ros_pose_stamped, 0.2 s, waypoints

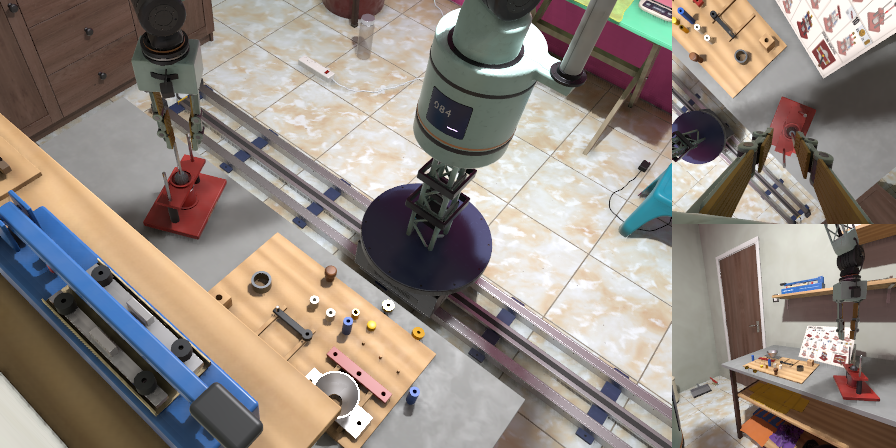R 739 -346 276, 0 0 -100, 63 -77 0, 44. Camera 1284 482 1262, -49 -34 -80, -65 76 7
pose: {position: {x: 0.7387, y: -0.3459, z: 0.2762}, orientation: {x: 0.942, y: 0.336, z: 0.001, w: 0.002}}
gripper: {position: 0.0436}

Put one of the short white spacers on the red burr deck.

pose: {position: {x: 0.7389, y: -0.2922, z: 0.2608}, orientation: {x: 0.933, y: 0.359, z: -0.001, w: 0.001}}
